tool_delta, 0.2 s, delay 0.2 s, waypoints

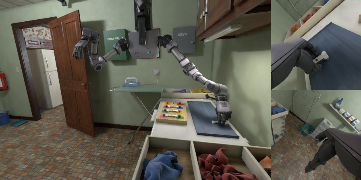R -396 -28 1097, 0 100 0, -25 0 -97, 96, tips 15 -12 123, 26 105 124, 5 106 125, -16 106 122, -40 102 103. L 535 436 838, 0 100 0, 28 0 96, 33, tips 15 -23 124, 23 -71 125, 5 -71 125, -11 -40 66, -27 -38 59. Base. Camera 460, -1 22 97, 100 5 0

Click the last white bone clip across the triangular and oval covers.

R500500500t500500500 L500500498500500499492t500496500i500505500m500505500r500500500l500500499 B500500500
